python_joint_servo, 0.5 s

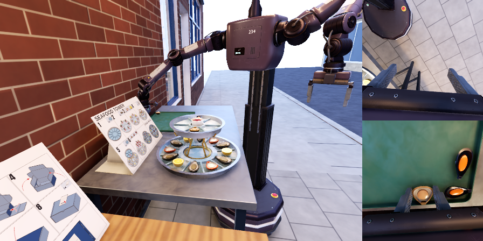R joints 65 53 -116 37 -46 24 141, 449 -591 27, 1 0 -100, 80 60 1, 43. L joints 26 134 -55 143 -47 9 116, 213 412 278, 0 0 -100, 0 100 0, 110. Torso joints 847. Base. Camera 1156 541 482, -65 -69 -33, -72 69 -5
right.servo_j([1.134, 0.929, -2.027, 0.652, -0.801, 0.421, 2.455])
right.gripper.move(0.043)
left.servo_j([0.446, 2.338, -0.955, 2.500, -0.825, 0.151, 2.033])
left.gripper.move(0.110)
torso.move(0.847)
base.move(0.000, 0.000, 0.000)

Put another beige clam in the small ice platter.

right.servo_j([1.257, 1.050, -2.001, 0.826, -0.906, 0.331, 2.422])
right.gripper.move(0.036)
